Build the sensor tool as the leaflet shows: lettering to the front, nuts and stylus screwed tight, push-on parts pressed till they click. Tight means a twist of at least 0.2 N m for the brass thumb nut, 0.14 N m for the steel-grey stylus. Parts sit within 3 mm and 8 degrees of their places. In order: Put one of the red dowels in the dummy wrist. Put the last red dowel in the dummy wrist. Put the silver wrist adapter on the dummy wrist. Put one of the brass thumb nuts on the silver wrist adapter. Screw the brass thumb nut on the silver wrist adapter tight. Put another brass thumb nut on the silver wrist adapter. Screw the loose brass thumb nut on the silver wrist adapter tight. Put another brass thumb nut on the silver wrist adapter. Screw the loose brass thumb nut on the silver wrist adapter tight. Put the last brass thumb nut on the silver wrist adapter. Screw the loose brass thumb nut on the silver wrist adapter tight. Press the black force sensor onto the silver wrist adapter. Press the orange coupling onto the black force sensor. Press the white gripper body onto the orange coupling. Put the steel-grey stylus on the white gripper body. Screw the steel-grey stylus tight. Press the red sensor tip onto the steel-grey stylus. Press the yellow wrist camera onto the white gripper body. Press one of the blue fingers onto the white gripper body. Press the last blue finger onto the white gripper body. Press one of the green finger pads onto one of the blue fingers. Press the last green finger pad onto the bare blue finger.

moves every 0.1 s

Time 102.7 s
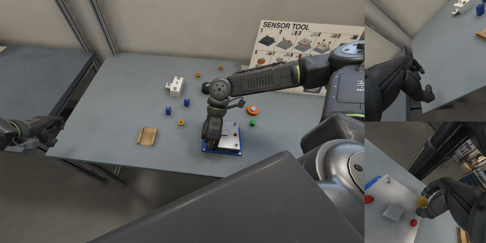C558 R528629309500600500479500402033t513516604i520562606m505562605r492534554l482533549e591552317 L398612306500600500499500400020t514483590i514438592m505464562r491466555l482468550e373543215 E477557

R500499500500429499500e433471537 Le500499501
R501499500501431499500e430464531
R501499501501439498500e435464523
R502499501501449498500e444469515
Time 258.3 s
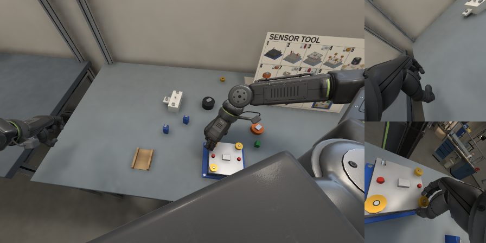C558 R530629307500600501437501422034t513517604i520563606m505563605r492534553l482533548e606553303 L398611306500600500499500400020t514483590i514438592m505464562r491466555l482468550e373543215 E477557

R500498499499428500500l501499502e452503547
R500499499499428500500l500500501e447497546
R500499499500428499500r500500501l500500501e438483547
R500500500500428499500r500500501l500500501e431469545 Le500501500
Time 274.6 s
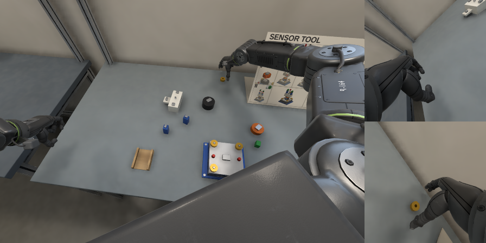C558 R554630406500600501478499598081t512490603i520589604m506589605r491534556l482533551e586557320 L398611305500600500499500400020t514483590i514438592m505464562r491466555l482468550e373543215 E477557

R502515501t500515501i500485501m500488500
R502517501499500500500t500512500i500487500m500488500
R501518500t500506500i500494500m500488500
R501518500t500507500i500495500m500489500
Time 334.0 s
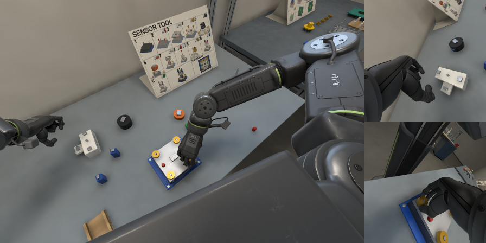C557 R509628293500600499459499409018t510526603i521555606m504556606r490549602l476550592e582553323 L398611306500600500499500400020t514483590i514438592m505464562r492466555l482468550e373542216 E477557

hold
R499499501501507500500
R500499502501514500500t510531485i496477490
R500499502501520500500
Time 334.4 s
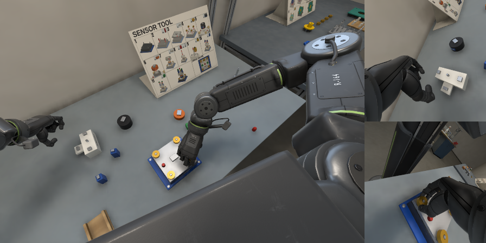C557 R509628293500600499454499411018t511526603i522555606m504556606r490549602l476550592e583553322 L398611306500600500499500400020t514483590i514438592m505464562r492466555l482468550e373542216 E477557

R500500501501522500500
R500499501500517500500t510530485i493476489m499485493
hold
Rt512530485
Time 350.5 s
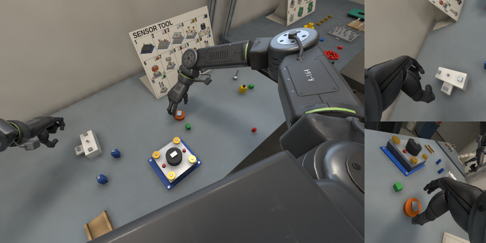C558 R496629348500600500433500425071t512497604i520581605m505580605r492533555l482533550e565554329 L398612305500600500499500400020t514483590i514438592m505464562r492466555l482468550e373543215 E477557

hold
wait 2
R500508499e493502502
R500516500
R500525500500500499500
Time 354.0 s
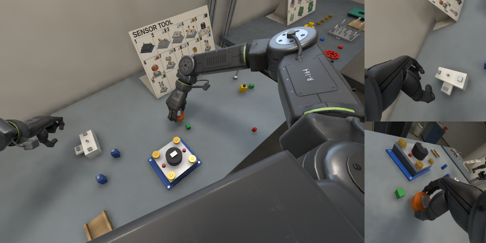C558 R495629338500600500443500418045t512510605i521567605m505568605r492534550l482533546e565552329 L398611305500600500499500400020t514483590i514438592m505464562r492466555l482468550e373543215 E477557

R497462439498476500500e501477500
R497464438498476500500e499478500
R497466437498475500500
R497469436497475500500t502525495r500501499l500501499
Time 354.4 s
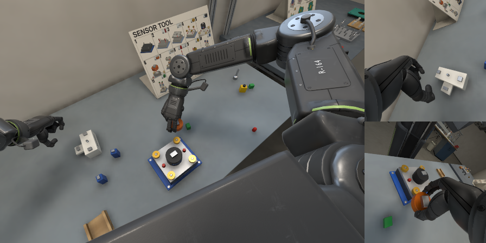C558 R494619322500600499463499407045t512510605i520567605m505568605r492533549l482533544e565545329 L398611305500600500499500400020t514483590i514438592m505464562r492466555l482468550e373543215 E477557

R497474436497475500500
R497480437497476500500e479490504
R497492445498478500500
R498503454498482500500r499501499l500501499
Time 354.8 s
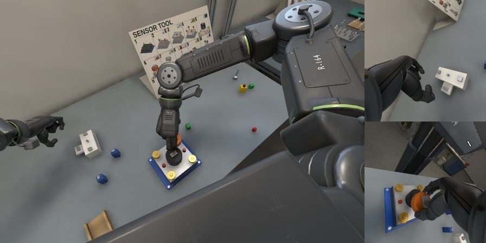C558 R493612303500600497488497401045t512510605i520567605m505568605r492534548l482534544e560541330 L398612305500600500499500400020t514483590i514438592m505464562r492466555l482468550e373542215 E477557

R499513470499488500500
R500517483
R501513493
hold
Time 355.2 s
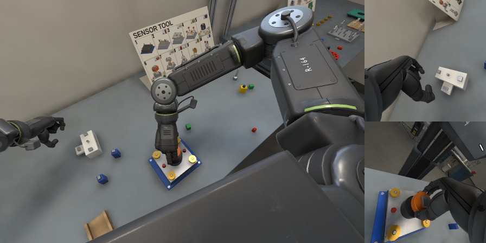C558 R493616293501600496502496400045t512510605i520567605m505568605r491535547l482535543e555545331 L398613305500600500499500400020t514483590i514438592m505464562r492466555l482468550e373543216 E477557

hold
hold
hold
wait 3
R502500500502500500500
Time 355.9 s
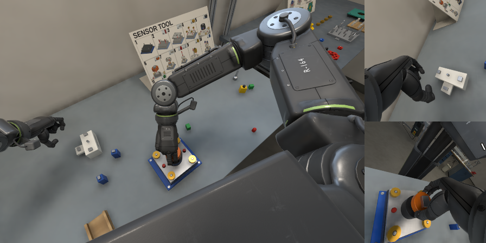C558 R492617293501600496502496400045t512510605i520567605m505568605r491535547l482535543e555545331 L398612305500600500499500400020t514483590i514438592m505464562r492466555l482468550e373543216 E477557

R503501500504501500500
R503502500
R503502500
R502502500
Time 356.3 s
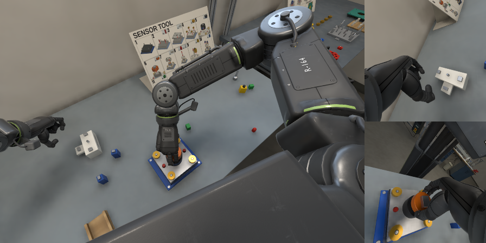C558 R493618294501600499501499400045t512510605i520567605m505568605r491535547l482535543e556545331 L398612305500600500499500400020t514483590i514438592m505464562r491466555l482468550e373543216 E477557

R501503500
R501503499
R501503499e496499500
R501503499
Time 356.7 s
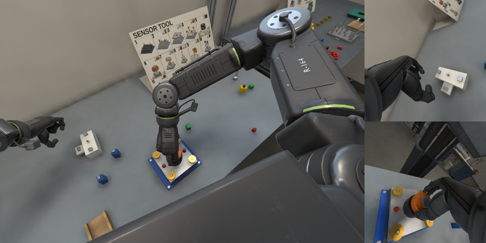C558 R493619294501600499501499400045t512510605i520567605m505568605r491535547l482535543e555545331 L398612305500600500499500400020t514483590i514438592m505464562r492466555l482468550e373543216 E477557

R501503499
hold
hold
hold
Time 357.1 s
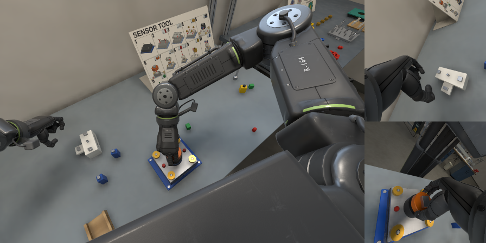C558 R493619294501600500501500400045t512510605i520567605m505568605r491535547l482535543e555544331 L398612305500600500499500400020t514483590i514438592m505464562r492466555l482468550e373543215 E477557

R501503499
R501506499
R501509499
R502510499
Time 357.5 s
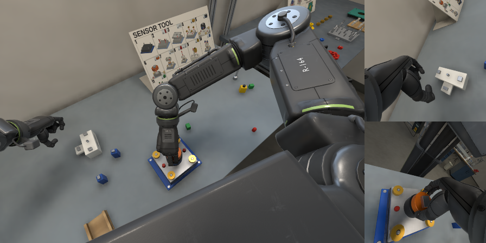C558 R493620294501600500501500400045t512509604i520567605m505567605r491535547l482535543e555545331 L398612306500600500499500400020t514483590i514438592m505464562r492466555l482468550e373543216 E477557

R502509500
hold
R501505500t503526495r500501500
hold
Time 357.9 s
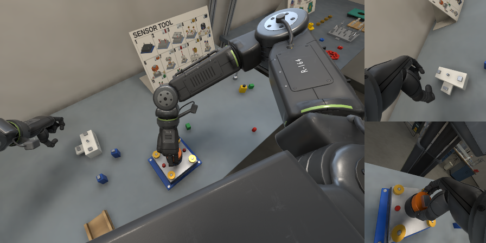C558 R493621294501600500501500400044t512510604i520566605m505567605r491535547l482535543e555546331 L398612306500600500499500400020t514483590i514438592m505464562r492466555l482468550e373543216 E477557

hold
hold
hold
Lt500501504i500497505m500500504
Lt500508510i501489511m499496519
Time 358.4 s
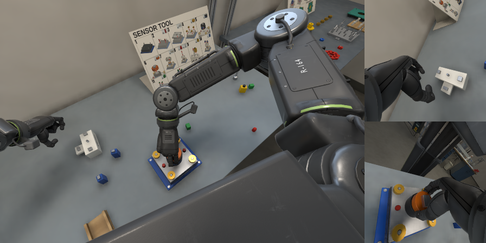C558 R493621294501600500501500400044t513510604i520566605m505567605r491536547l482535543e554546331 L398612306500600500499500400021t514484592i514436594m505464564r492466555l482468550e373543216 E477557

Lt502519514i501479513m499476537
Lt500524510i503477508m500456538
Lt500520503i505487502m501455524
Lt498511499i505494499m501466508
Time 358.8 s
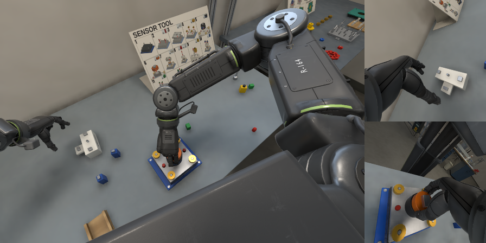C558 R493621294500600500501500400044t513510604i520566605m505567605r491536547l482535543e554546331 L398612306500600500499500400077t514508604i518414605m505422605r491466555l482468550e373543216 E477557

Lm501483501
Lm500492500
hold
Rt501518497i500492499m500492498 L502499500500502500500t500492502i500504501m500503500
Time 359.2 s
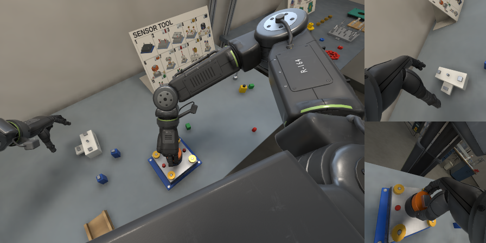C558 R493621294500600500501500400044t513510604i520566605m505567605r491536547l482535543e554546331 L398612306500600500499500400081t513510603i520411604m505410606r492466555l482468550e373543216 E477557

R502501499t500505500i500498500m500497500 L504497501500510500500t500487501i500510501m500509500e500503501
Rt500499500i500501500m500501500 L508497502500521500500t500485501i500512501m500512500e500503503
R502500499t500499500i499502500 L513501504500536500500m500511500
R502497500t500499500i500502500m500502500 L516507507500548500500t500497500i500502499m500504500
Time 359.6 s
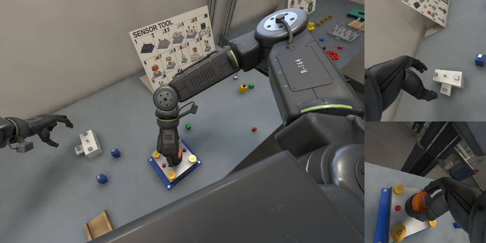C558 R493621294501600500501500400048t512507604i520568605m505568605r491536547l482535543e555546331 L400612306500600499475499403059t513495605i520424606m505423606r492466555l482468550e373543216 E477557

R501488500t500498500i500503500m500503500 L519515509501555500500t500499500i500502500m500505500
R502478501500501500500t501495500i500506500m500507500r500500501l500500501 L520520510501557500500t500499500i500499500m500500499
R506467506500504500500t501492500i500509500m500510500l500499503 L518524508502551499500t500492500i500501500m500503499
R512463514500510500500t500494500m500506500r500498505l501498503e530479494 L516523506502541499500t500499500i500501500m500502500
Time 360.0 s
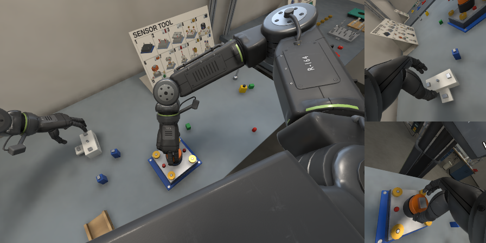C558 R494615295501600500499500400062t513502605i520575605m505577605r491536548l482534544e557543330 L405618309499600499426499433055t513492605i520424606m505425605r492466555l482468550e374547226 E477557

R523465529500520500500t500497500i500504500r500499503l501499504e548481488 L511517503501526499500t500496500i500501500m500503500
R532472542500530500500r500497504e564485481 L507509501501514500500t500503500i500502500m500501501
R540482552500536500500t500501500r500498503l500500502
R543489557500540500500r500499503
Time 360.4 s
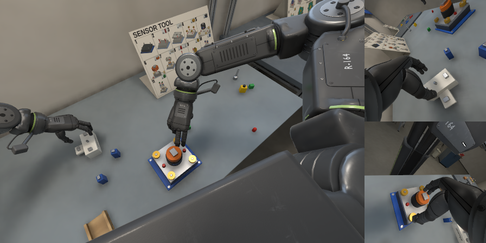C558 R501607305500600499473500404065t513500604i520577605m505578605r492533553l482533547e574538325 L407622310500600500416500446054t513493605i519426606m505427606r492466555l482468550e375551231 E477557

R545496559500541500500l500500501
R544501559501541500500l500500501 L500500499500500500500
R544507559501541499500r500501501l500500501e545509470
R542511556501539499500l500500501e535508474
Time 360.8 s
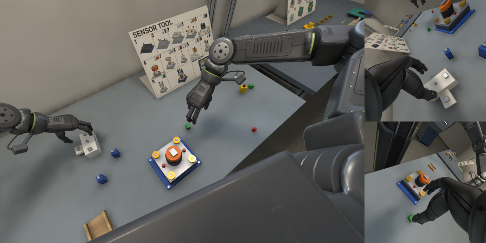C558 R516606326500600499431499428064t513501604i520577605m505577605r492533555l482533549e592541316 L407622310500600500415500447055t513494605i519427606m505427606r492466555l482468550e375551231 E477557

R536516547501533499500e524508481
R528517536501525499500r500500501e516507487
R518514522501516499500l501500501
hold
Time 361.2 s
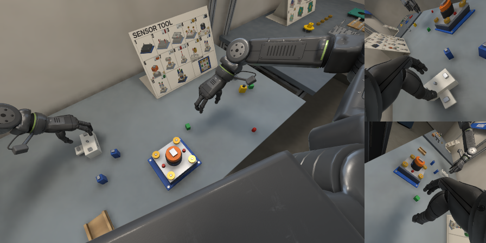C558 R525612338500600500414500449064t513501604i520577605m505577605r492534556l482533550e599544310 L407622310500600500415500447055t513494605i519427606m505427606r492466555l482468550e375552231 E477557

hold
L500499499
R500500499500500500500
hold
hold
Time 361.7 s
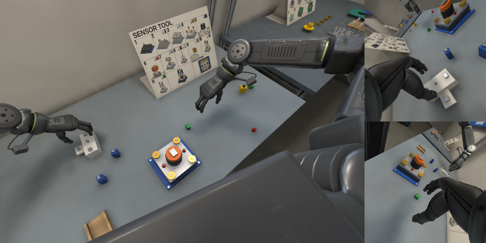C558 R525612338500600500413500450064t513501604i520577605m505577605r492534556l482533550e599544310 L407622310500600500415500447055t513494605i519427606m505427606r492466555l482468550e375551231 E477557

L501509500
R500499499 L502519500
L502528500
L501531500
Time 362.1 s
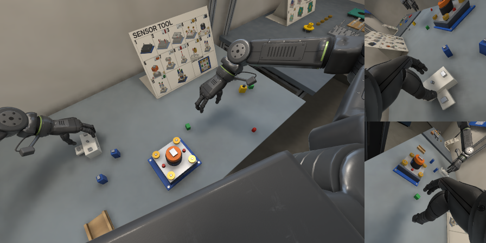C558 R525612338500600500413500450064t513501604i520577605m505577605r492534556l482533550e599544310 L408628310500600500415500447055t513494605i519427606m505427606r492466555l482468550e375554233 E477557

L501529499
L501524499500499500500e503510507
L501516499e502505505
hold
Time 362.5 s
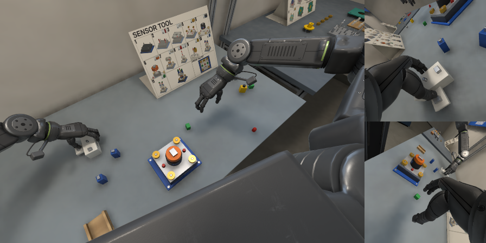C558 R525612338500600500413500450064t513501604i520577605m505577605r492534556l482533550e599544310 L408635310500600500416500446054t513494605i519427606m505427606r492466555l482468550e376557235 E477557

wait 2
Lt500502500
hold
Lt500499500i500501500m500503500
Lt500496500i500504500m500505500
hold
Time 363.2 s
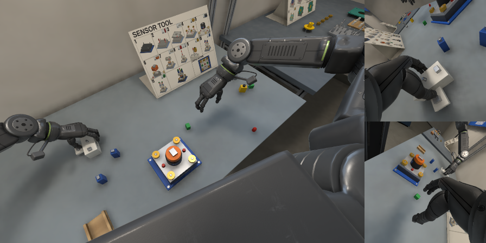C558 R525611338500600500413500450064t513501604i520577605m505577605r492534556l482533550e599544310 L408635310500600500416500446052t513492605i519428606m505429606r492466555l482468550e376557235 E477557

Lm500506500
Lt500496500i500504500m500506500
Li500504500m500501500
Lt500501500i500504500
Li500501500m500499499
Lt500491499i500504499m500508498r500500499
Lt501480497i500509499m500513497r500500497l501499498
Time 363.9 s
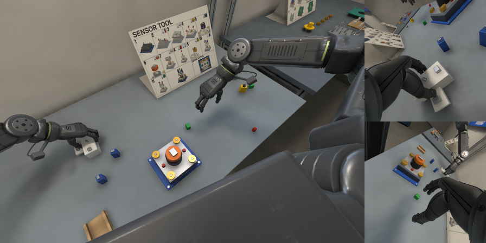C558 R525611338500600500413500450064t513501604i520577605m505577605r492534556l482533550e599544310 L408635310500600500416500446043t513489605i520433605m505433605r492466555l482468550e376557235 E477557

Lt502472493i499514498m500516496
Li499513498
Lt502472493i499514498m499516496r500500498l500500498
L501497498r500500498
L504487498500502500500r500500498l500500498
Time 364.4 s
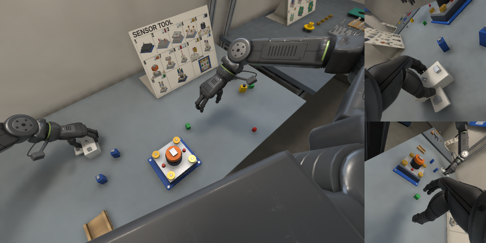C558 R525611338500600500413500450064t513501604i520577605m505577605r492534556l482533550e599544310 L408635310500600500416500446040t513487605i520434606m505435606r492466551l482467546e376557235 E477557

L511474497500505500500i499514497r500500498l500500498
L525462494501513500500
L541455491501520500500m500515495r500500498l500499498
L554456488500527500500e503482513
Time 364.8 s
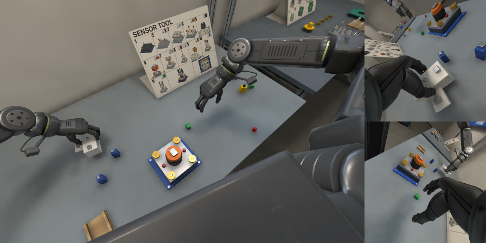C558 R525611338500600500413500450064t513501604i520577605m505577605r492534556l482533550e600544310 L416624308500600501409500458040t513488605i520435605m505435606r492466549l482466544e376553234 E477557

L562459487500530500500e507483523
L565463486499532500500r500499499l500499499e510485530
L568466486500534499500e514487535
L569469485500535499500e518489540
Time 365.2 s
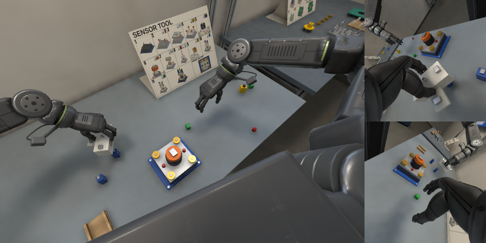C558 R525612338500600500413500450064t513501604i520577605m505577605r492534556l482533550e599544310 L436614304500600500400500491040t513488605i520435605m505435606r492465548l482465543e378548241 E477557

L570471485500535499500e522491544
L571474484500535500500r500499499e528491549
L571476484499535500500e533491551
L572478484500535500500e538493552
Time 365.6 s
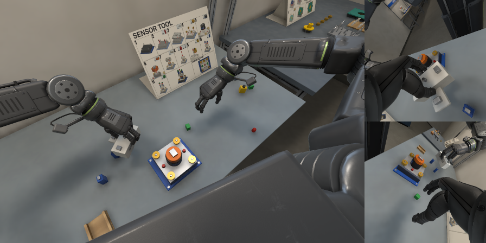C558 R525613338500600500413500450064t513501604i520577605m505577605r492534556l482533550e599544310 L458607300500600500404499529040t513488605i520435605m505435606r492464547l482465543e386546255 E477557

L572480484500536499500e544495552
L572483484500536499500e553496553
L571489484500536499500e560500552
L566498485500533500500e559505545
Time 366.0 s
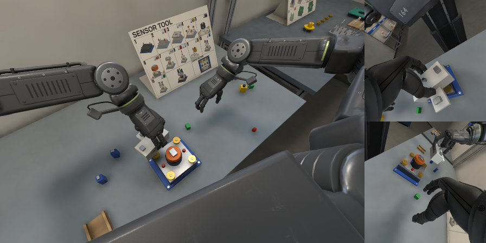C558 R525612338500600500413500450064t513501604i520577605m505577605r492534556l482533550e599544310 L480601296500600500423500564040t513488605i520435605m505435606r492464547l482465543e401543272 E477557

L556507486500528499500e556509537
L538514490500519499500
L521517493
L508512496
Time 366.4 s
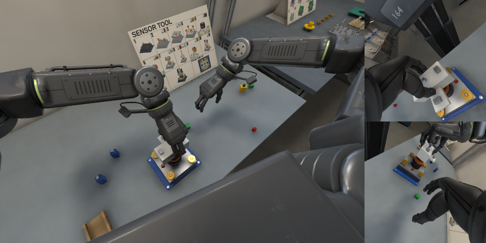C558 R525611338500600500413500450064t513501604i520577605m505577605r492534556l482533550e599544310 L492605293500600500438500578040t513488605i520435605m505435606r492464547l482465543e414546281 E477557

hold
L500502498
hold
hold
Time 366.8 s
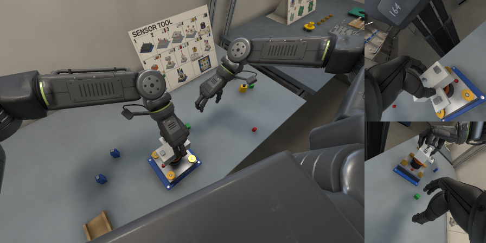C558 R525611338500600500413500450064t513501604i520577605m505577605r492534556l482533550e599544310 L493607293501600500438501578040t513488605i520435605m505435606r492464547l482465543e416547282 E477557

L499499499
hold
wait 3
L499498498
L498498498
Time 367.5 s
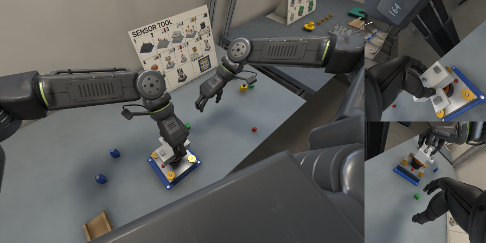C558 R525611338500600500413500450064t513501604i520577605m505577605r492534556l482533550e599544310 L492607293501600500438501578040t513488605i520435605m505435606r492464547l482465543e415547282 E477557

hold
hold
hold
hold
L499499499501501500500
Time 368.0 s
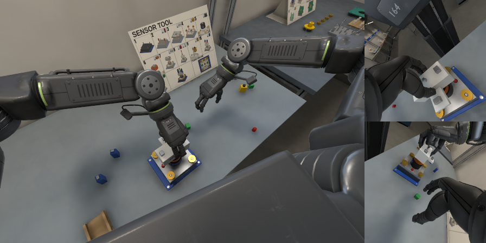C558 R525611338500600500413500450064t513501604i520577605m505577605r492534556l482533550e599544310 L492607293501600500438500578040t513488605i520435605m505435606r492464547l482465543e415547282 E477557

L498499499502501500500
L497499498
L498500498
L499501498
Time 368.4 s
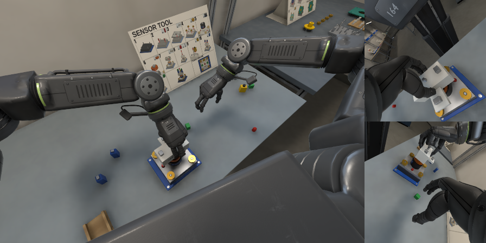C558 R525611338500600500413500450064t513501604i520577605m505577605r492534556l482533550e599544310 L492607293501600501439499579040t513488605i520435605m505435606r492464547l482465543e414547281 E477557

L499502499
L499502499
L499502499
L500502498
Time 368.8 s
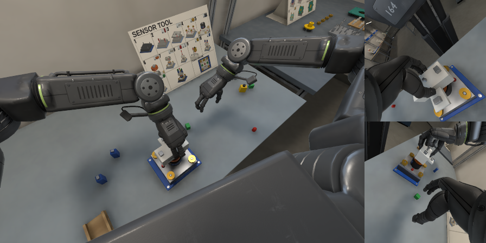C558 R525611338500600500413500450064t513501604i520577605m505577605r492534556l482533550e599544310 L491608293501600501439499579040t513488605i520435605m505435606r492464547l482465543e414548281 E477557

L500502498
hold
hold
hold
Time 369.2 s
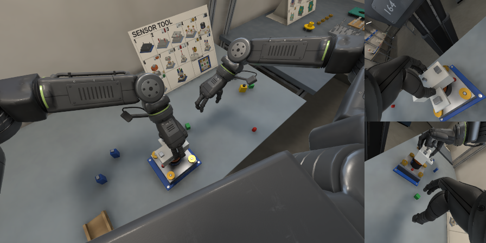C558 R525611338500600500413500450064t513501604i520577605m505577605r492534556l482533550e599544310 L492609293501600501439499579040t513488605i520435605m505435605r492464547l482465543e415548281 E477557

L499499499
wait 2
L499501498
L499504498
L499506498
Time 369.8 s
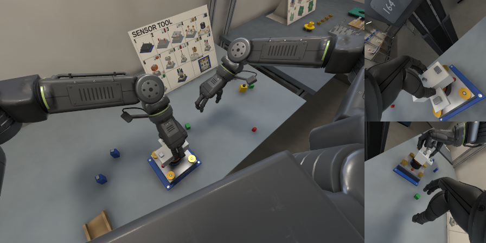C558 R525611338500600500413500450064t513501604i520577605m505577605r492534556l482533550e599544310 L491610293501600501439499579040t513488605i520435605m505435605r492464547l482465543e415549281 E477557

L499507499
hold
L499504499
hold
hold
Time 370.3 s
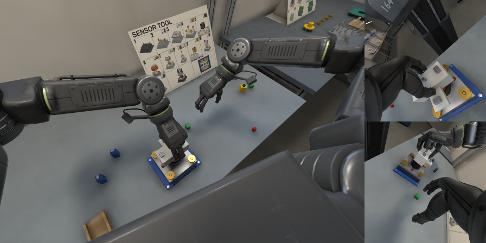C558 R525611338500600500413500450064t513501604i520577605m505577605r492534556l482533550e599544310 L491611293501600502439499579040t513488605i520435605m505435605r492464547l482465543e415550282 E477557

R505495508500508500500t500503500i500497500m500497500e503498497 L499502499t501478495i499510498m500511497
R512492519500518500500t500509500i500492500m500491500e508497492 L499500498500501500500t500493499i500503500m500504499
R522491533500531500500t500502500i500499500m500498500 Lt500501500i500499500m500499500
R529494544501541500500t500508500i500496500m500496500r500500499l500500499 L499498498t500501500i500499500
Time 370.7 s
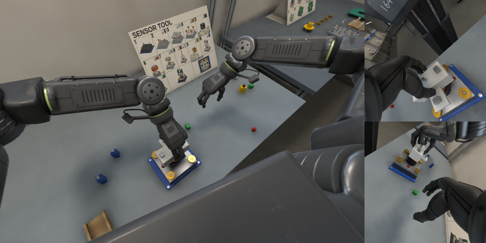C558 R528610343500600499407500464053t513506605i520572605m505572605r492534556l482533550e601544308 L492611293501600501439499579042t513489605i520434605m505434605r492464547l482465543e415550282 E477557

R535497552501548500500t500501500i500498500m500498500l500499500 L499490498t500502500i500498500m500498500
R537499555501552500500t500504500i500495500m500495500 L498480499501499500500t500502500i500498500m500498500
R539501557501554500500t500504500i500495500m500495500 L495473498501498499500t500506500i500495500m500495500r500501501l500500501
R539502557501554500500i500495500m500496500 L488472498500495500500i500494500m500494500r500502503l500501503e484483491
